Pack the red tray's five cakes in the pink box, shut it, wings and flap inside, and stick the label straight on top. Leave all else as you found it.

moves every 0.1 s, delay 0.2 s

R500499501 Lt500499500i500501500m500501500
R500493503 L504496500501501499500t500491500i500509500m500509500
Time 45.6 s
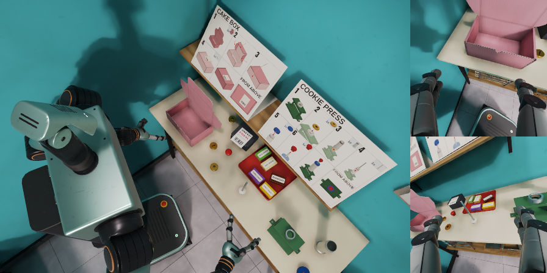C565 R550799279551532580573533440126t500425646i512574647m488574647e457745200 L441819405541575552579500439126t500575645i512426647m488426647e351740349

R501484508 L510489501502504497500t500488500i500512500m500512500
R501473514 L517481501504507494500t500489500i500511500m500511500
R502464518 L523475500506509492500t500492500i500510500m500510500
R502460520 L528470500507510491500t500494500i500504500m500504500
R503463518 L529468500507511490500t500497500i500499500m500499500
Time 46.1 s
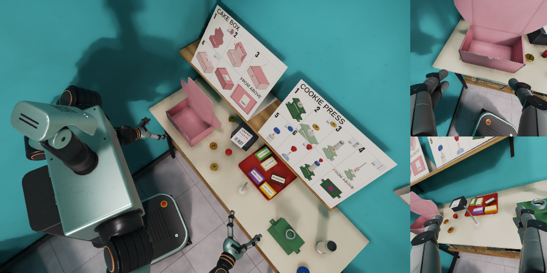C565 R550791284551532580573533440126t500425646i512574647m488574647e458743198 L447813405549570552574498433106t500562646i512439647m488439647e351740349

R502470515 L530468501507512490500t500497501i500506500m500506500
R501478512 L530468501508512490500t500501500i500502500m500502500
R500487508 L530468501508511490500t500495500i500505500m500505500
R500494503 L530468500507511490500t500481500i500513501m500513501
L528471500506510491500t500497500i500503500m500503500
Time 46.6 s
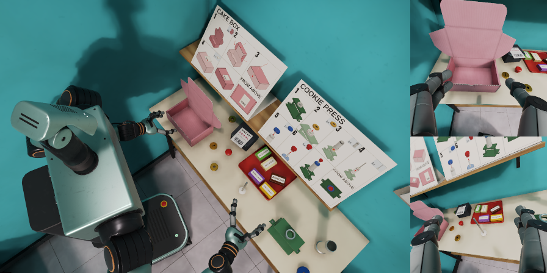C565 R551775291551532580573533440126t500425646i512574647m488574647e463738194 L464796405570552549558498419096t500558646i512445647m488445647e351741352

L524474500506509492500t500506499i500496499m500496499
L519479501505507493500i500492499m500492499
L513485501503506495500
L508491500502504497500
hold
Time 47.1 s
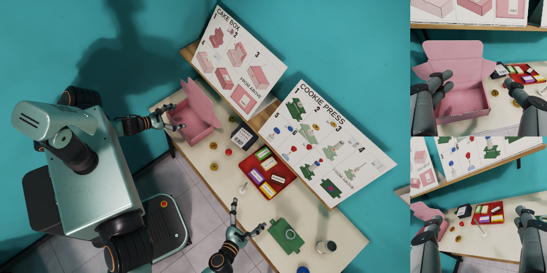C565 R551775292551532580573533440126t500425646i512574647m488574647e464737194 L477782405584536541544500410094t500556646i512445647m488445647e353744359

hold
L499500500
hold
B502497499
B508488495
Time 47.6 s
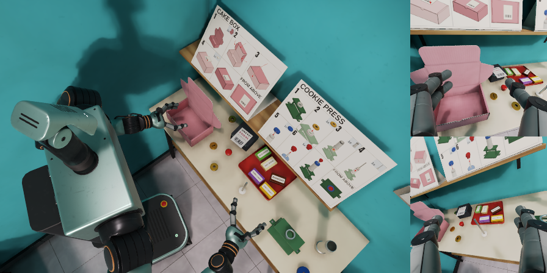C565 R551775291551532580573533440126t500425646i512574647m488574647e464737194 L479780405585534539542500409096t500557646i512444647m488444647e354745361

B517476491
B525465487
B530458484
B534451481
B535449481
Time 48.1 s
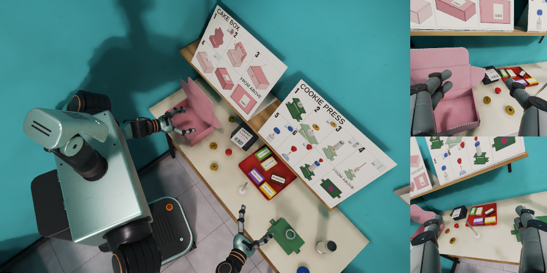C565 R561774281554532578571532438126t500425646i512574647m488574647e470737187 L492780397587534537539500408096t500557646i512444647m488444647e364745357

B534450481
B531455482
B527461484
B521470488
B513482493
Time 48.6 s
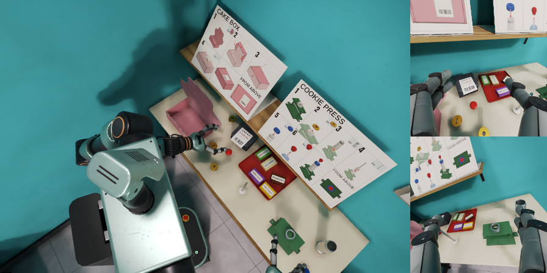C565 R589775254559532574567533433126t500425646i512574647m488574647e489737167 L527780374589534531533500406096t500557646i512444647m488444647e396745345

hold
hold
hold
hold
hold
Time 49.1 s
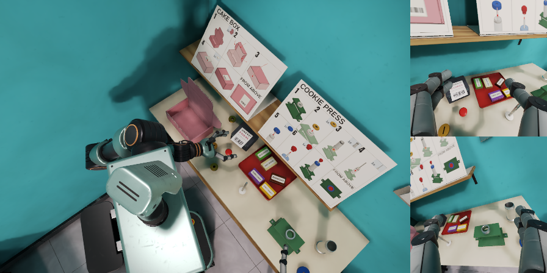C565 R594775247560532573566533432126t500425646i512574647m488574647e495737160 L535780369589534529531500405096t500557646i512444647m488444647e406744340

hold
hold
hold
hold
hold
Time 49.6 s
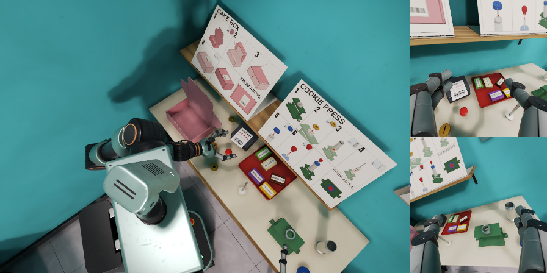C565 R594775247560532573566533432126t500425646i512574647m488574647e495737160 L535780369589534529531500405096t500557646i512444647m488444647e406745340

R499500501 L499501501
R500505500e500506500 L500505500e500506500
R500512500e500512499 L500511500e500512501
R500517500e501517499 L500517500e499518501
R500522500e499522501 L500522500e500521499
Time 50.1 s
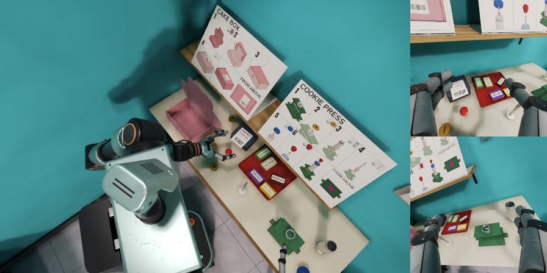C565 R594776248560532573566533432126t500425646i512574647m488574647e495739161 L535782369589534529531500405096t500557646i512444647m488444647e406746340

R499526500e497526504 L499526500e501523497
R499525501e498525504 L499525501e501523498
R499521501e500522501 L500521500e500521500
R500520500e500520499 L500520500e500521500
R500519500e500520499 L500520500e500520500
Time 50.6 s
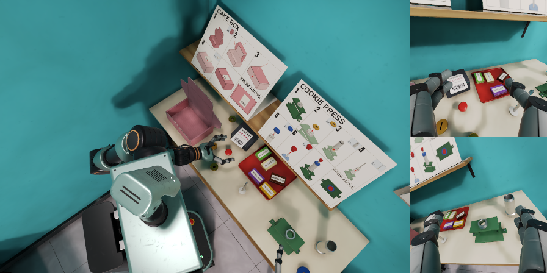C565 R594789248560532573566533432126t500425646i512574647m488574647e494751162 L535795369589534529531500405096t500557646i512444647m488444647e406757339

R500520500e500521500 L499521501e500520500
R499519500e500520499 L499520501e500520501
R499519500e500519500 L499519500e500520500
R499520501e500521501 L499520500e500520500
R500520501e500521500 L500520500e500521500
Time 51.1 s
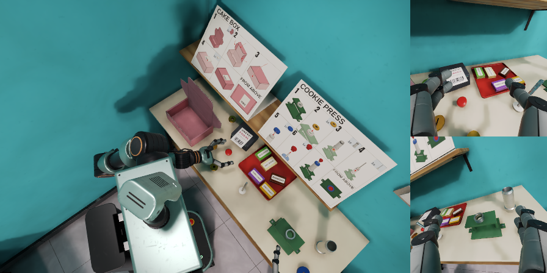C565 R594800247560532573566533432126t500425646i512574647m488574647e494762162 L535806369589534529531500405096t500557646i512444647m488444647e406768339

R500520500e501521499 L500520500e500521500
R500520500e500520499 L500520501e500521500
R499519500e500520499 L499520501e500520501
R499518500e501519499 L499518500e500520501
R500518500e501519498 L499518500e499520501
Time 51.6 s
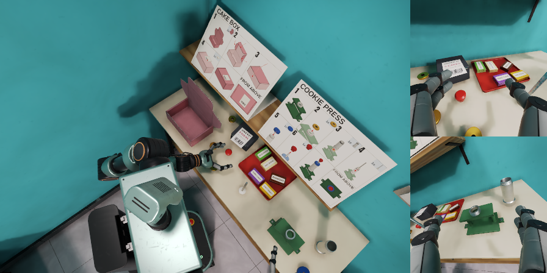C565 R594812247560532573566533432126t500425646i512574647m488574647e494773162 L535818369589534529531500405096t500557646i512444647m488444647e406779339

R500515500e503517496 L500516500e499520502
R499511501e503512496 L500511500e499516503
hold
L499501501
R500500500
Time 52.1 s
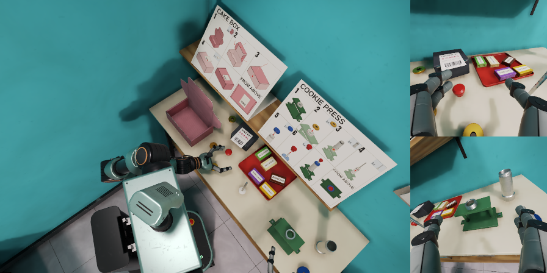C565 R594820248560532573566533432126t500425646i512574647m488574647e495782160 L535825369589534529531500405096t500557646i512444647m488444647e406790340

hold
hold
L507501500501504501500
L514502499501508502500
L522504500502512503500
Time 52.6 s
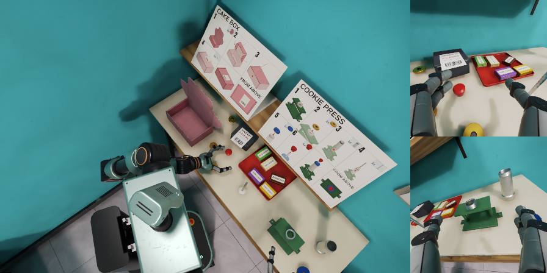C565 R594820247560532573566533432126t500425646i512574647m488574647e495783161 L535826369589534529530500405096t500557646i512444647m488444647e406790340

L528505500503515504500
L531505500503517505500
L531504499503518505500
L531504499503518505500
R499499500 L531504500503518505500
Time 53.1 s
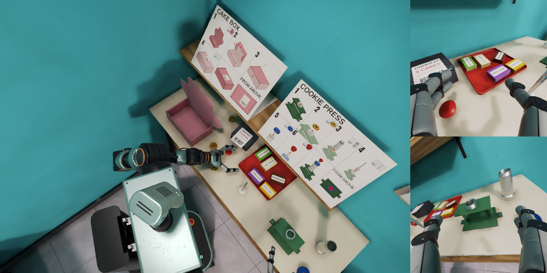C565 R594820248560532573566533432126t500425646i512574647m488574647e495783161 L549828368591540507505506400096t500557646i512444647m488444647e416795354

L532504500503518505500
L531504500503518505500
L531504500503518505500
L530503501503518504500
L530503503503518504500
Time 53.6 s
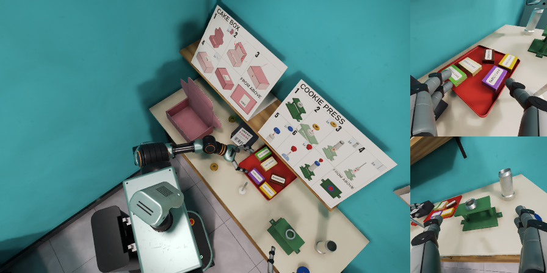C565 R594820248560532573566533432126t500425646i512574647m488574647e495783160 L566831368585549480472510405096t500557646i512444647m488444647e436802364

L530504504503518505500
L528504504503518505500
L528504505503518505500
L527504507503518505500
L526504507503517504500
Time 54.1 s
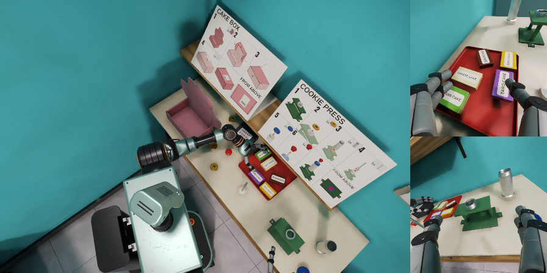C565 R594820248560532573566533432126t500425646i512574647m488574647e495783160 L582834370570557456441511420096t500557646i512444647m488444647e464804368

L523503507503515504500
L520503507502514503500
L514502505502510503500
L508501503502506502500
L503500502501503501500
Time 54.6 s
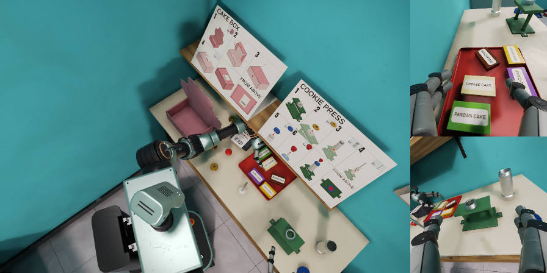C565 R594820248560532573566533432126t500425646i512574647m488574647e495782160 L595836373551562441420509441096t500557646i512444647m488444647e493795371

hold
L499499500
hold
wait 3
L498498500
hold
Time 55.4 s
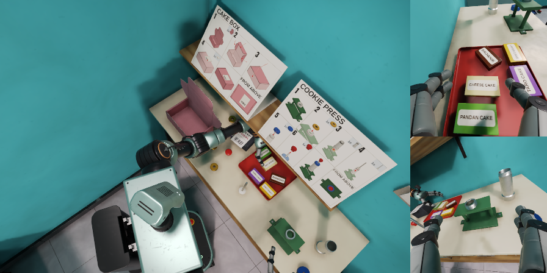C565 R594820248560532573566533432126t500425646i512574647m488574647e495782160 L596837374547564439417508444096t500557646i512444647m488444647e499791371

hold
hold
L500506494
L501513489
L501517490
L500518495t500494500i500504500m500504500
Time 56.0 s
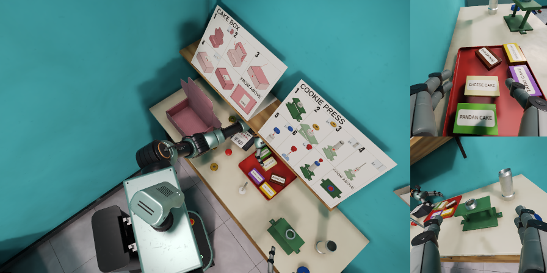C565 R594820248560532573566533432126t500425646i512574647m488574647e495782160 L596837373547564440417509444096t500557646i512444647m488444647e499792371

L500517497t500495500i500502500m500502500
L499513499t500492501i500505501m500505501
L499506500t500501500i500501500m500501500
L499501500t500498500i500504500m500504500
Lt500501500i500501500m500501500
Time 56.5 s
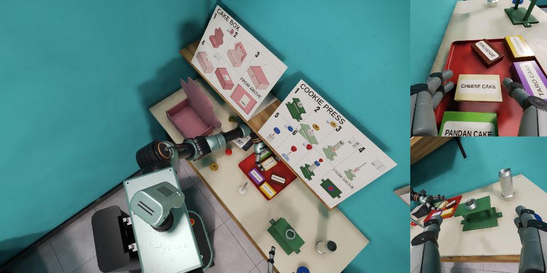C565 R594820248560532573566533432126t500425646i512574647m488574647e495782160 L597847370547564439417508444087t500552646i512447647m488447647e501792368

Lt500499500i500502500m500502500
Lt500495500i500505500m500505500
Li500507500m500507500
Lt500490500i500510500m500510500
Lt500498500i500502500m500502500
Lt500495500i500502500m500505500
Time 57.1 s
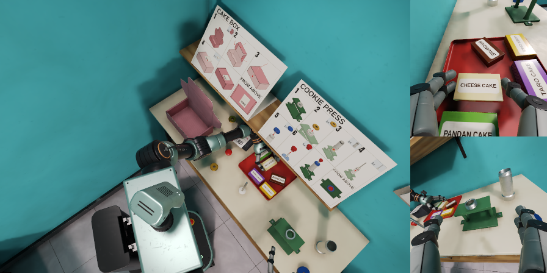C565 R594820248560532573566533432126t500425646i512574647m488574647e495782160 L597847370547564440417509444078t500548646i512453647m488453647e501792368

Lt500491499i500503500m500508500
hold
Lt500488499i500507499m500512499
Li500507499m500514499
Lt500489499m500515499
R498498501 L499497500t500489499i500503500m500516499
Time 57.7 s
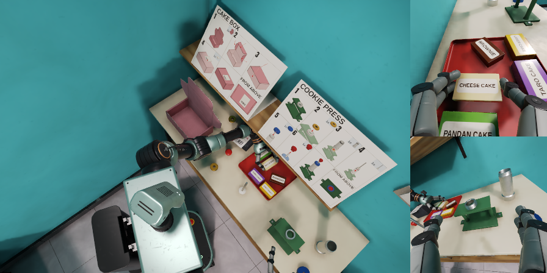C565 R594820248560532573566533432126t500425646i512574647m488574647e495782160 L597847370547564440417509444071t500545646i512461647m488453647e501792368

R496492509497499497500 L499487500
R494485517495498495500 L497478500
R493479524493497493500 L488477498500496499500
R492475528492497491500 L479480494500492499500
R491474528491498491500 L472483492500489499500
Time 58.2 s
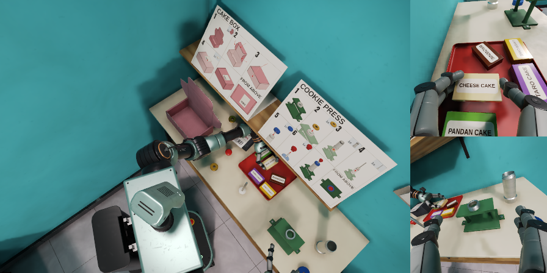C565 R593817251560532573568528432126t500425646i512574647m488574647e494784162 L597843370547564440417509444067t500544646i512466646m488453647e499793369

R491475527491498491500 L466484493500486499500
R493477525492497492500 L460484495500484499500
R494482520493497494500 L457479500499483499500
R495487514495498496500 L456474505499483499500
R497492508 L456469510499483500500
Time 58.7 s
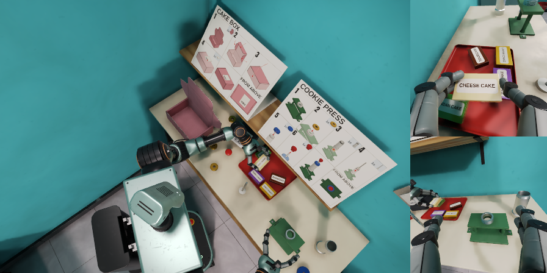C565 R589805266562533571574506432126t500425646i512574647m488574647e489798178 L582834367560564453432510427067t500544646i512467646m488453647e472804367

R498497502499500499500 L459467513499485500500
L467472512499488500500
R500500499 L472476512499490500500
L479481511499493500500
L484485508499495500500
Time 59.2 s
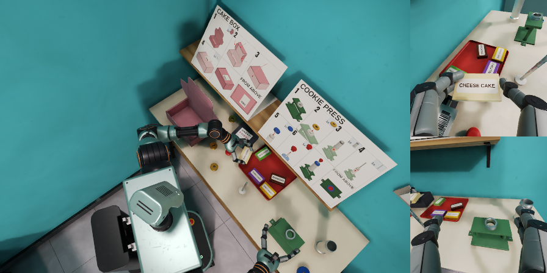C565 R587801270563534570575499433126t500425646i512574647m488574647e487803187 L560819372572564472456510411067t500544645i512467646m488453647e439790386

L490490505500497500500
L495495501500499500500
hold
hold
hold
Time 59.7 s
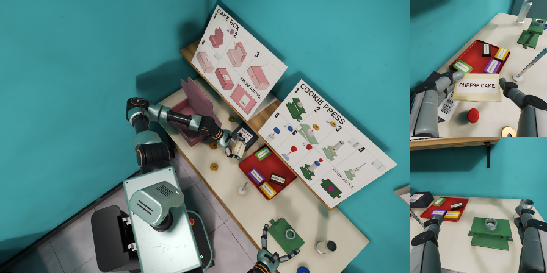C565 R588801270563534570575500433126t500425646i512574647m488574647e487803187 L553812376574564478464509407067t500544645i512467646m488453647e432764403

hold
hold
R498498499
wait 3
B500497503
B501488513
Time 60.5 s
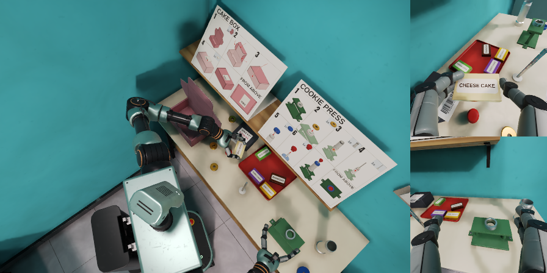C565 R587801270563534570574500433126t500425646i512574647m488574647e487802187 L553813376573564478464509407067t500544645i512467646m488453647e432764403

B502474527
B503461539
B505451550
B506443558
B507438564
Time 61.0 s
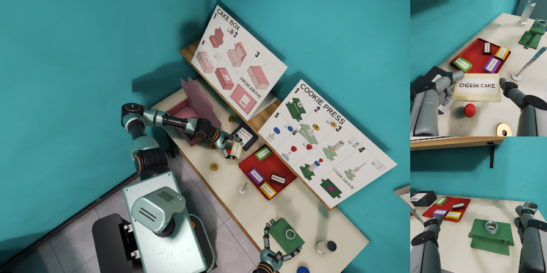C565 R591801271558535574579499439126t500425646i512574647m488574647e497802179 L548813375575564483471508405067t500544645i512467646m488453647e427764391

B507437566
B507441562
B506447556
B505455547
B504465538
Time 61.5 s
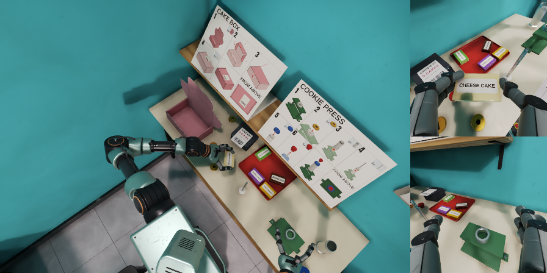C565 R604801270539534585591500459126t500425646i512574647m488574647e532803162 L539812362577564501494509401067t500544645i512467646m488453647e416764351

B502477524
R498499501 B500491510
hold
hold
hold
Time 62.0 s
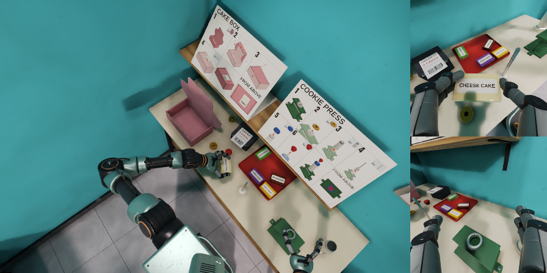C565 R611801272528534590595500470126t500425646i512574647m488574647e552802156 L535812355576564510505509401067t500544645i512467646m488453647e414764330

L501498498
hold
hold
hold
hold
